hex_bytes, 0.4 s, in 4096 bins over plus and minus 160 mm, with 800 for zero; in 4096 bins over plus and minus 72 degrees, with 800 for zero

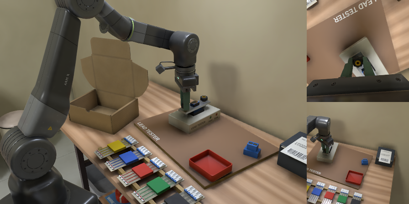R 91 474 951, 0 100 0, -19 0 98, 25. Camera 573, -2 43 90, 100 5 0

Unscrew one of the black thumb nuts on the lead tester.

8018048008028006D7A1D
